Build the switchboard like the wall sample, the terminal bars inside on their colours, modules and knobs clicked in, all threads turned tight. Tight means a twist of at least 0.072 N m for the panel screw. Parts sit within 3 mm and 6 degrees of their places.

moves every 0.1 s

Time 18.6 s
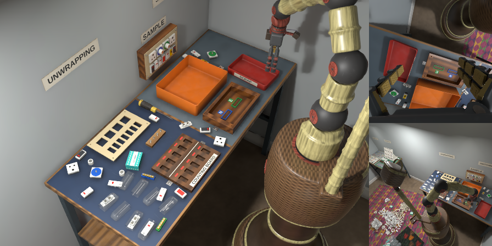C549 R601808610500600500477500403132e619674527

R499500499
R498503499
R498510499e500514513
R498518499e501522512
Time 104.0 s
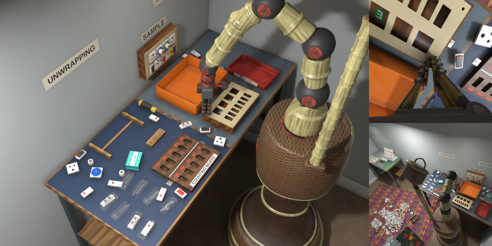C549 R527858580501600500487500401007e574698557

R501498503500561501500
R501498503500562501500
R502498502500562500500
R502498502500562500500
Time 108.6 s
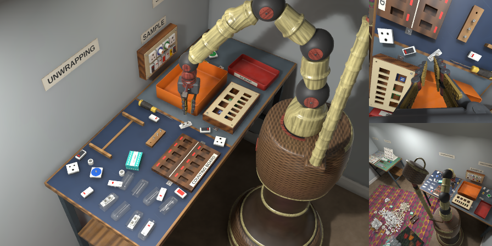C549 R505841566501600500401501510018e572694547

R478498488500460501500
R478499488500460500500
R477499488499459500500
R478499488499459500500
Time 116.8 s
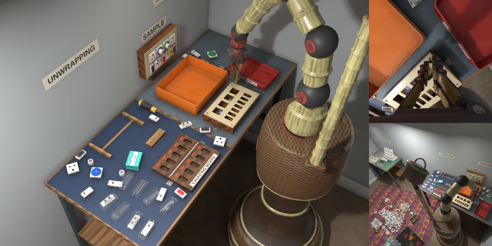C549 R563851629500600500597500523007e596696579

R500502498501500499500
R499503498501500498500
R499504498501500497500
R500504498
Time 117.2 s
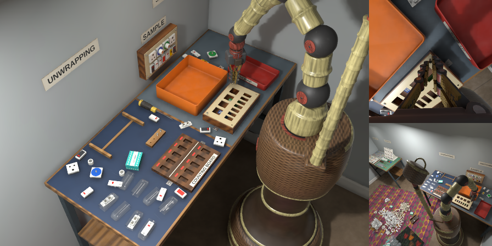C549 R563853629503600501597497523007e594697580

R501505498
R501504499
R501504499
R501504499
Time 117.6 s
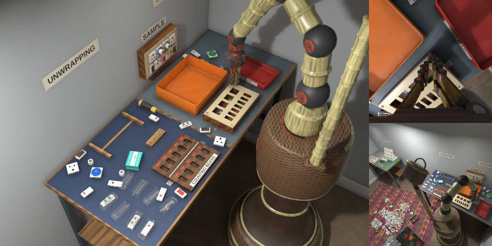C549 R563855629503600501597497523007e593698581

R500505499
R500504499
R501502499
R501500500
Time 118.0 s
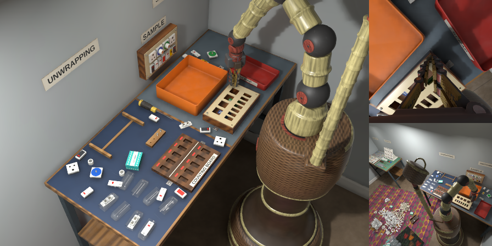C549 R563857628503600501597497523007e592699582

hold
hold
R500500500500514500500
R499500500500530500500
R498500500500545500500
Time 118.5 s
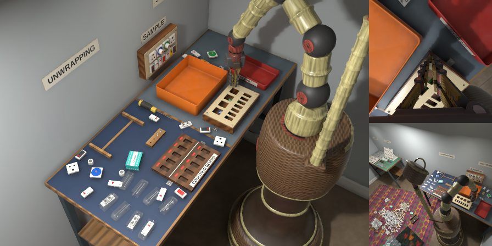C549 R562857628503600500600497504007e592700582

R498500500500554501500
R498500501501559501500
R498500501500560500500
R498500502500560500500
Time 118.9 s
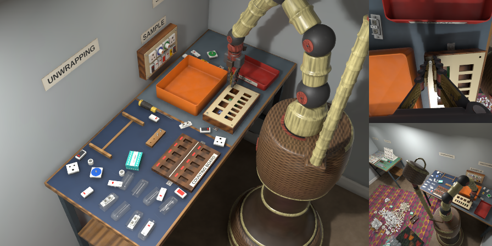C549 R561857629502600498575497434007e592700583

R499500502500561500500
R499500502500561500500
R500500502500561500500
R500500502500561500500
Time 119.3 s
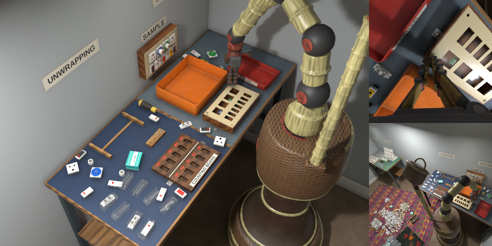C549 R561857630501600497501497400007e592701584

R501500502501561500500
R502500502500560500500
R502500502500560500500
R503500501500561500500
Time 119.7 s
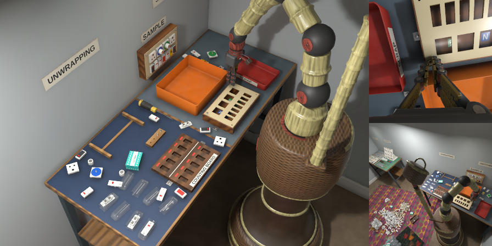C549 R561857631499600497427497432007e593701585

R503500501501561500500
R503500500501561501500
R503500500501561501500
R503500499500561501500
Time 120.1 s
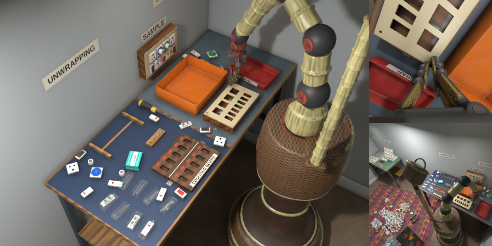C549 R563857632497600500400497508007e594700584

R503500498500561500500
R502500498500561500500
R502500497500561500500
R501500497500560501500
